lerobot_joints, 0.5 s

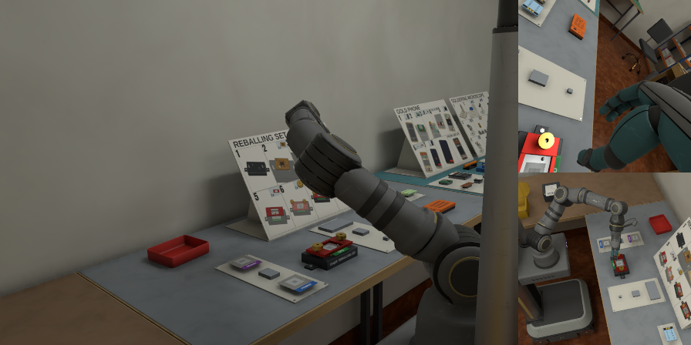R joints -41 53 -91 86 17 82 73, 432 -195 165, 0 0 -100, -47 -88 0, 50, tips 12 8 104, 18 71 106, 4 70 105. Torso joints 391. Base. Camera -260 732 487, 71 -67 -23, -69 -72 -5
{"j1.pos": -41.0, "j2.pos": 52.6, "j3.pos": -91.4, "j4.pos": 85.7, "j5.pos": 17.4, "j6.pos": 81.9, "j7.pos": 72.9, "grip.pos": 61, "thumb_x.pos": 12.3, "thumb_y.pos": 8.3, "thumb_z.pos": 104.3, "index_x.pos": 17.6, "index_y.pos": 70.6, "index_z.pos": 105.6, "middle_x.pos": 3.6, "middle_y.pos": 70.3, "middle_z.pos": 105.3, "t1.pos": 390.7, "forward.pos": 0.0, "left.pos": 0.0, "turn_left.pos": 0.0}

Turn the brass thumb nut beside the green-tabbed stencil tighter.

{"done": true}
